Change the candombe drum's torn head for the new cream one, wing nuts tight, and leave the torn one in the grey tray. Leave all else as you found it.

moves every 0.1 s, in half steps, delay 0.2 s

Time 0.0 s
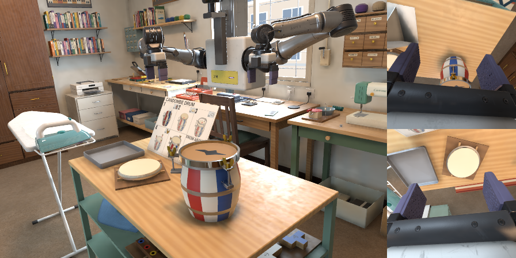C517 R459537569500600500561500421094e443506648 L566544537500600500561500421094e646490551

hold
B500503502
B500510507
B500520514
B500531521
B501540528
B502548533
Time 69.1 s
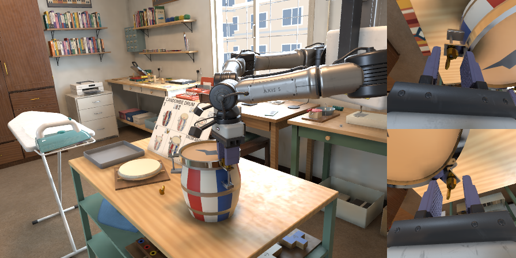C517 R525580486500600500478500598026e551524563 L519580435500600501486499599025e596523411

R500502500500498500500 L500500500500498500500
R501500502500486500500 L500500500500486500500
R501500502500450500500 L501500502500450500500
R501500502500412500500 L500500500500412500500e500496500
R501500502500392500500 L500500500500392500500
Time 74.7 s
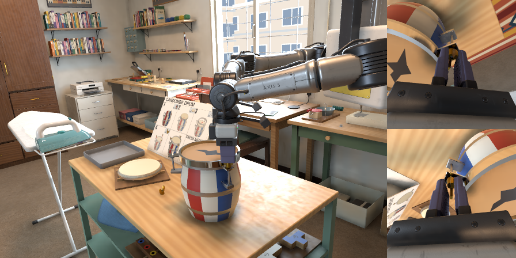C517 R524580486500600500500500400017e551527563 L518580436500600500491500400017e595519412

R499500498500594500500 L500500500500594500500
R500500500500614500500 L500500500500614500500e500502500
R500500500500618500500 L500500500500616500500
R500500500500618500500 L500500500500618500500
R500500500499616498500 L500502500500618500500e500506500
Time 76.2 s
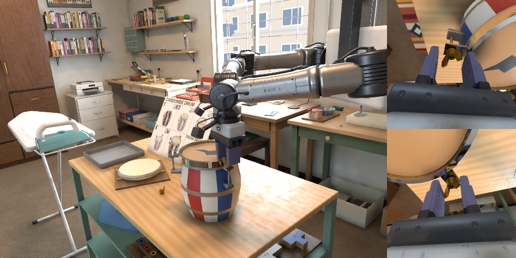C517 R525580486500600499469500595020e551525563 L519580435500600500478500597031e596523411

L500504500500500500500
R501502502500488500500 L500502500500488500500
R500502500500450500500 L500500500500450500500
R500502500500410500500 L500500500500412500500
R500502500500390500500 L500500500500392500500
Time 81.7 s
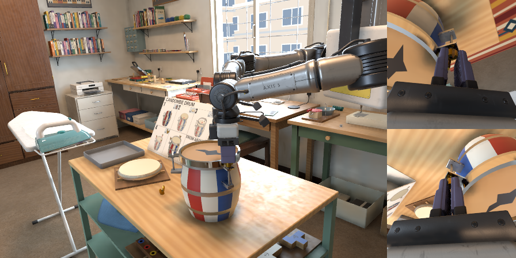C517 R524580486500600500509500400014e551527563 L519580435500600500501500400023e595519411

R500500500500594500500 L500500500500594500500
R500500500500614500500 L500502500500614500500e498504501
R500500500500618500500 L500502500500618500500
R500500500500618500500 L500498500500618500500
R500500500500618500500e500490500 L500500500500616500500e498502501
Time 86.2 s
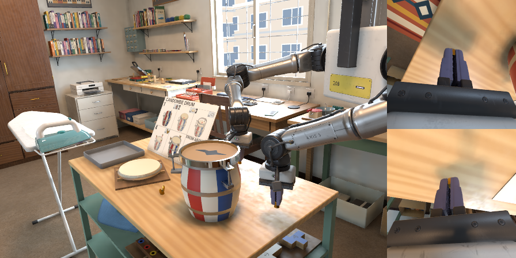C517 R541623526500600500411500546003e553545600 L556623442500600500411500546003e612539396

R501532502500500500525 L499528498500500500525
R502514499 L500514500
R500504500
hold
L500500500
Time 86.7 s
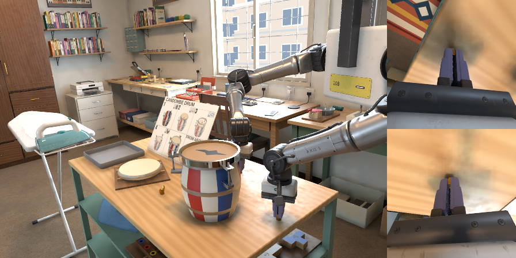C517 R541630526500600500411500546006e554550599 L556630442500600500411500546003e611543397

hold
hold
hold
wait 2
R498474501500498500500 L500476500500498500500
R498446499500492500500 L496446499500492500500
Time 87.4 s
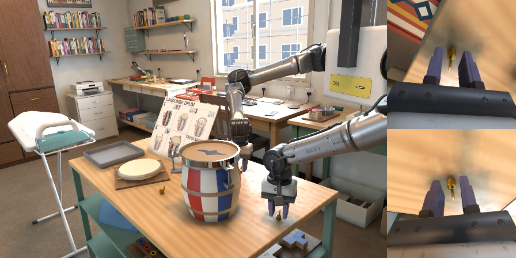C517 R541630526500600500411500546028e554550599 L556630442500600500411500546028e611543397

R491414490498470501500 L485414498500470500500
R484392482500446500500 L476392497500446500500
R480376475500430500500e486420489 L468378497500430500500e499440496
R479374471500420500500 L464372498500420500500e494436500
R475378466500414500500 L458376498500414500500
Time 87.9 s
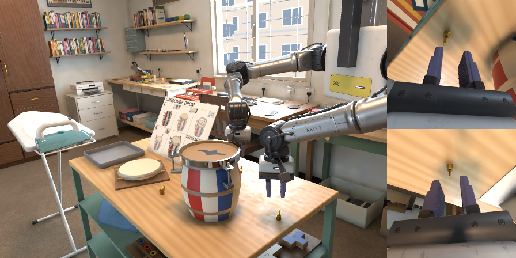C517 R538606523500600499401500510028e551535600 L552605442500600500401500511028e612531394

R470388461500414500500 L449388498499414498500
R459406447500414500500 L432408497499414498500
R450428436500412500500 L415428496500414500500e456466542
R439452420500412500500 L398454495500414500500e442480559
R432472410501416502500 L385474492500414500500e429496577
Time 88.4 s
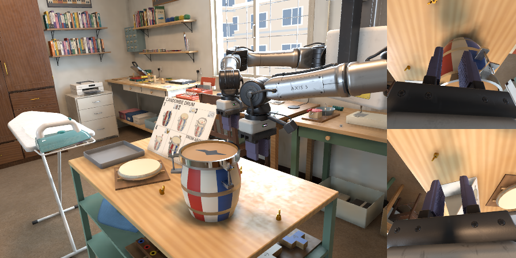C517 R528577510501600499425500434028e550521588 L535577441500600500425500434028e605519401

R432488410501424502500 L388490494500422500500e428504588
R438498418501432502500 L396498495498434501500
R455504438499450502500 L424502496498452501500
R470504461499468502500 L451504498499470502500
R485502484501484502500 L477504499499486502500
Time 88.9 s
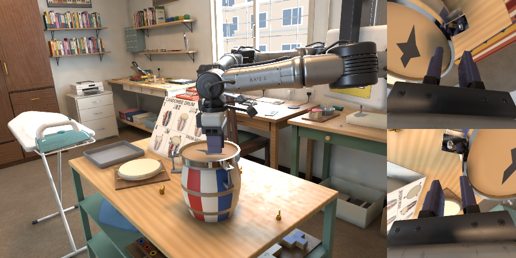C517 R511573488501600500482500402028e552523558 L507573440501600501482501402028e587521424

R496502495
hold
L499502498
hold
hold
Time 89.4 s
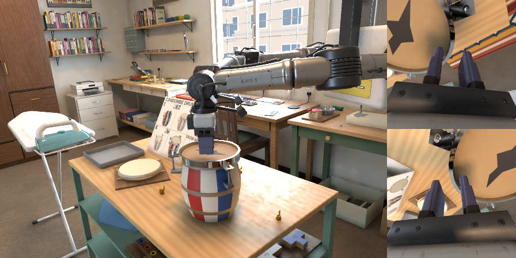C517 R510574485500600500489500401028e554523554 L504573439500600500488500401028e585522428

R498522501 L500524500
R498544499 L500546500
R500548500 L502548501
R500536500 L500534500
R498520501 L498518499
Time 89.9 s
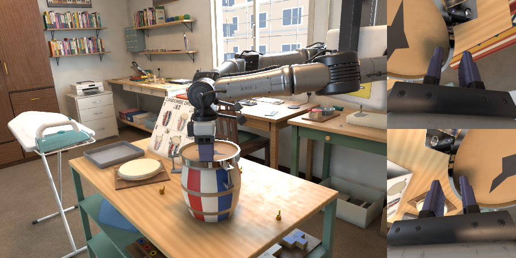C517 R509581485500600500489500401028e554527553 L504581440500600500488500401028e585526428

hold
hold
R500498500500500500472 L502500499500498500472
hold
L500500500500500500500
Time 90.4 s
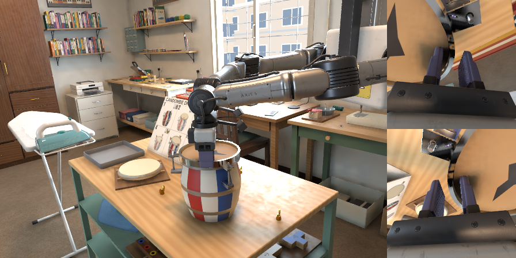C517 R509583485500600500489500401028e554529553 L504583439500600500488500401028e585527429

hold
hold
hold
hold
hold
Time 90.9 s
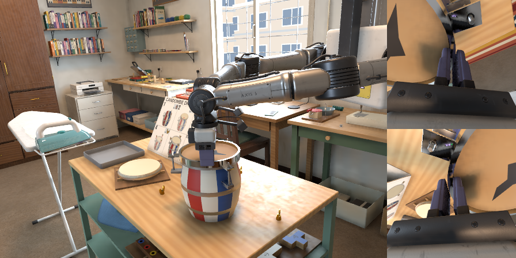C517 R509583485500600500489500401008e554528553 L504583440500600500489500401008e585527428

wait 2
R501484502 L499484498
R501468502 L502466499
R505456503 L504454501
R515454508 L516454506e510464478
R546466522 L546466520
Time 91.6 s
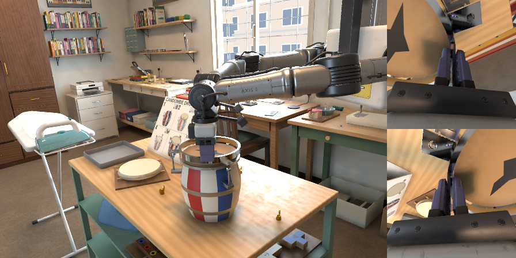C517 R510577485500600500489500401008e554525555 L505577440500600500489500401008e585524427

R573478537 L574478532
R595486545 L594486543
R602488549 L602488547e550472437
R604488548 L603488547e549472446
R604488548 L606488548e541478456
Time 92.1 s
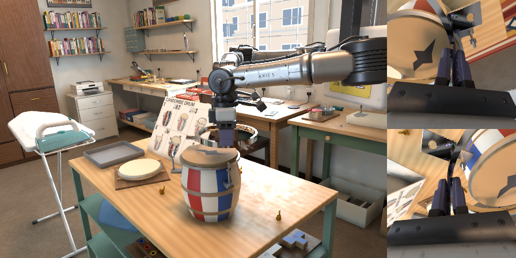C517 R527572494499600500489500401008e550520570 L522572448499600500489500401008e594517414

R607490550 L606490548e539484461
R605496550 L604494548e533486469
R600516548 L599514546
R592538544e501508531 L592538542
R572570533 L572568533
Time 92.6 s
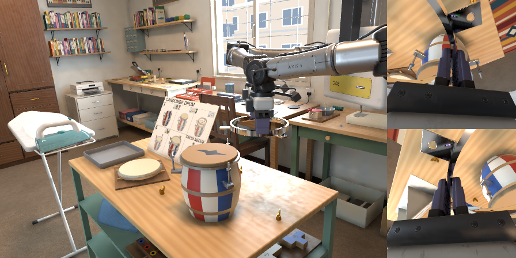C517 R558571508499600499489499401008e550517589 L553571462499600500489500401008e606512401

R549594523 L548592521
R524608512 L524608512e487554506
R509614503 L509612503
R502616499 L502614501
R500614500 L500614500e488562514
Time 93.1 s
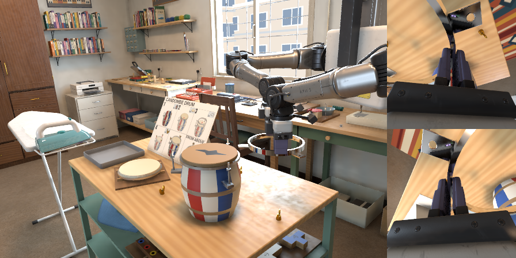C517 R569593513500600500489500401008e550527591 L564593468500600500489500401008e605521400

R500610500 L501610502e488556516
R500604500 L500602500
R500584500 L500582500
R500562500 L501562502
R500542500 L498542501
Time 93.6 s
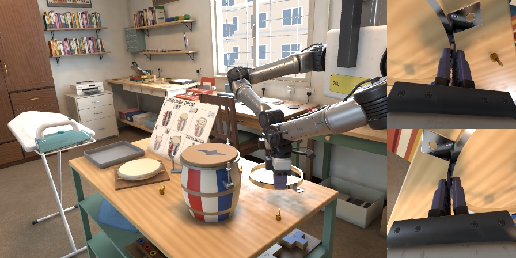C517 R570625513500600500489500401008e552548587 L565624468500600500489500401008e602540405

R499528498500502500520 L498530501500500500520
R499514498 L500514500
R500504500
hold
L500500500
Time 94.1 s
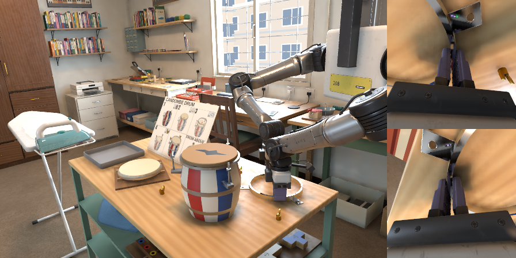C517 R570631513500600500489500401012e553552586 L565631468500600500488500401015e601545407

hold
hold
hold
R498476499500502500500 L499476498500502500500
R495446497499508502500 L494450493501508502500e501462489
R482418489496530507500e489452505 L481432478498530507500
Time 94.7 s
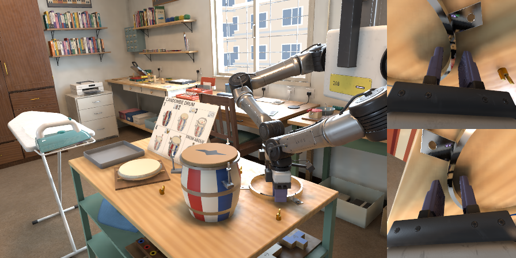C517 R570630513500600500488500401028e553552587 L565630468500600500488500401028e601544406

R472400481495554512500 L468424463493552512500
R463386475492568515500 L459420454490568515500
R459382475488576516500 L456418449488578516500
R457382475484580515500 L455418447484580517500
R457384473482580516497 L453418447482580516497e525436480
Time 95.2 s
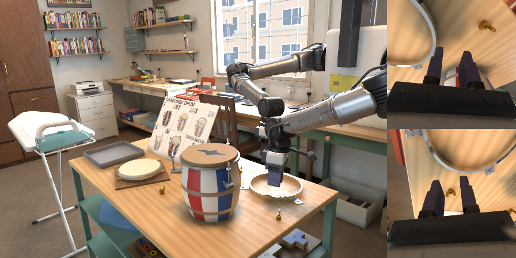C517 R563605509489599496448491415028e550540588 L557611459489599497448492415028e604531401

R451394469479580514500 L453418447477580515500
R443406463475580514500e498456478 L452418445475578514500
R433426457473578514500 L451426441472576512500
R423446452470576513500 L449432440469576513500
R413468445466574512500 L446444437466576512500
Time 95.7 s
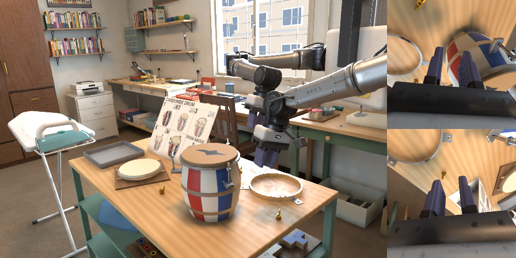C517 R549576500471595492407470479025e549527585 L544588444471595493407470478025e612515396

R404486437464574511500 L443454434464574511500e517476493
R396500431460574512500 L439464428460574512500e512480497
R392508430458572513500 L436472423457574511500
R391512428455568511500 L435484421455570509500
R394512429453566510497 L433494422453566510497
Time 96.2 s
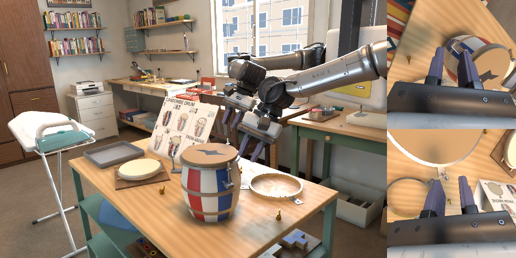C517 R523570483454588488423467555025e550529573 L528575426454588488423467554025e617508393

R404510437455560509500 L437498427455560509500e492524500
R417508445461550508500 L448500436460552506500e492526500
R440508459470534505500 L463500453470536505500
R461506474480522504500 L475500472480522504500
R480504489489510505500 L488502489490512501500
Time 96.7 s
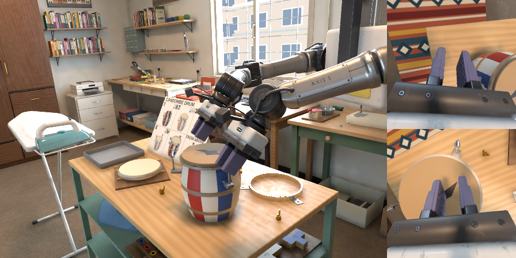C517 R496572466440578484470496595022e557537548 L511573405439578484470496595022e615512394

R495504497497502503500
R500502500 L500502500
hold
hold
hold
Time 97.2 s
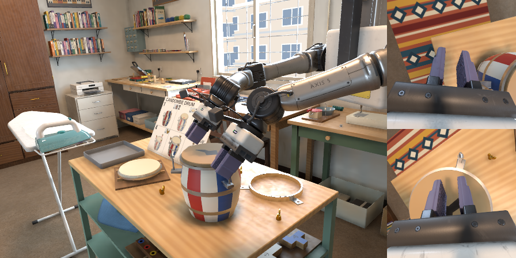C517 R493573464438577483475501597022e558537545 L509573403438577484475500597022e614512394

hold
B502496503
B505490507
B508483513
B510476518
B513469522
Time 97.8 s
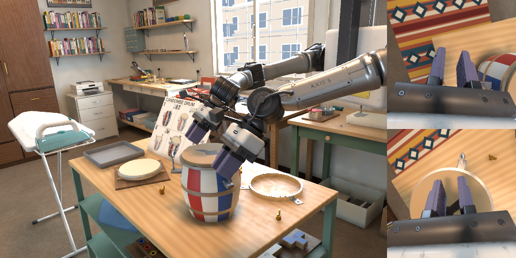C517 R493573464438577483474501596022e556537546 L510573403438577483474500596022e614512395

B516463526
B518457531
B519451535
B519446538
B518442540
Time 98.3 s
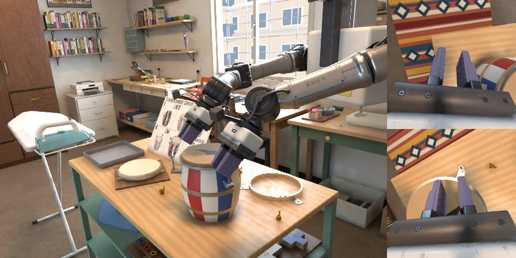C517 R486573464440577476464500593022e539537553 L510573405440577477464500593022e615512410

B517438542
B517434544
B515432545
B512432545
B510432545
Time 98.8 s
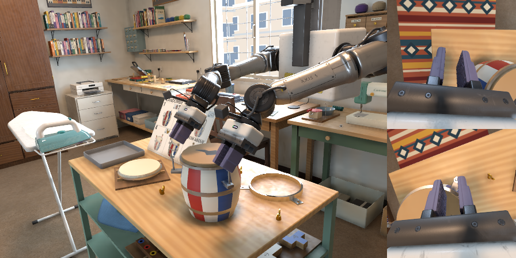C517 R480573467445577467449500586022e518537563 L512573412445577467449500586022e616512435

B507433544
B504435543
B502438541
B501442538
B499447534
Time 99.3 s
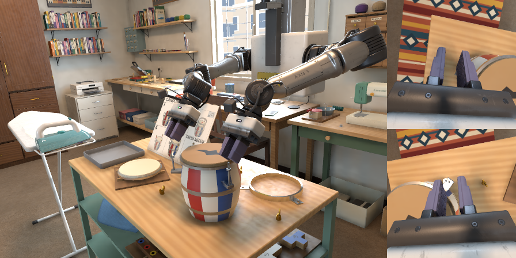C517 R478573472450577459437500577022e502537573 L518573423450577459437500577022e617512459

B497454531
B497460527
B497467523
B496474518
B497481513
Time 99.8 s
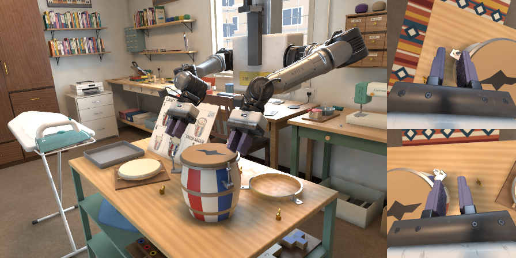C517 R478573479457577453427500568022e488537582 L525573436457577453427500568022e618512486

B499489507
B499496503
hold
hold
hold
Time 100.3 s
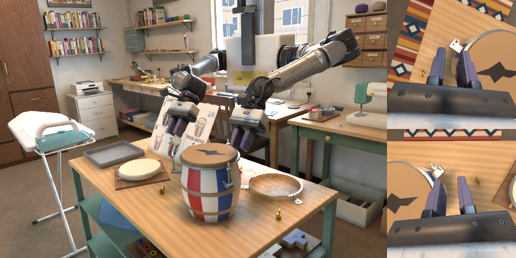C517 R479573481458576451424500565022e486537584 L527573440458577451424500565022e618512492

hold
hold
hold
hold
hold
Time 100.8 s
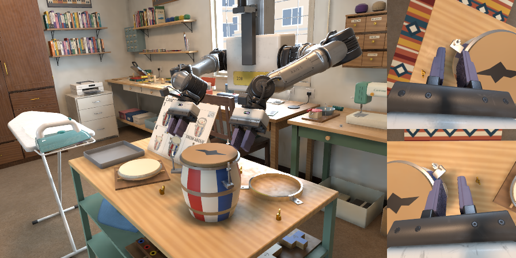C517 R479573481458577451424500565022e486537584 L527573440458577451424500565022e618512492

Re498488501
Re497468497
Re498460494
Re499460498
Re503456495
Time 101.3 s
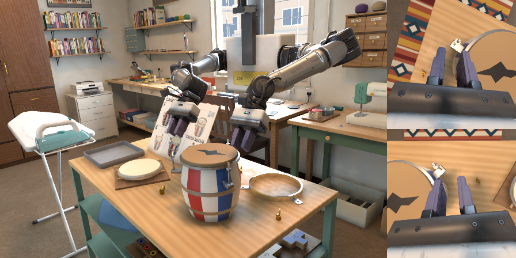C517 R479573481458576451424500565022e486532584 L527573440458577451424500565022e618512492

Re507456496 Le500498500
Re510460493
Re513456496
Re518458490
Re519464492
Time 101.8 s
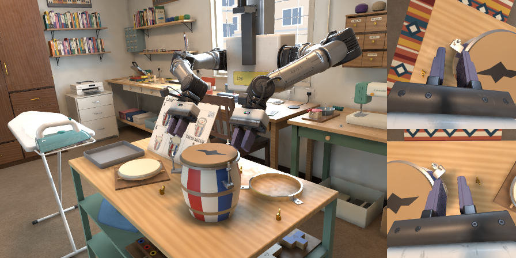C517 R479573481458576451424500565022e487523583 L527573440458577451424500565022e618512492

Re521464494
Re521470494
hold
hold
hold
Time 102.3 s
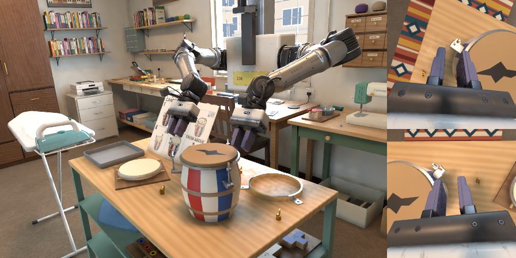C517 R479573481458576451424500565022e492513581 L527573440458577451424500565022e618512492

hold
R506524498 L506524498
R510546497e500540494 L510546497
R510556499e493556498 L508554498
R504548499e496546501 L502546499
R505528494e505530496 L495528504
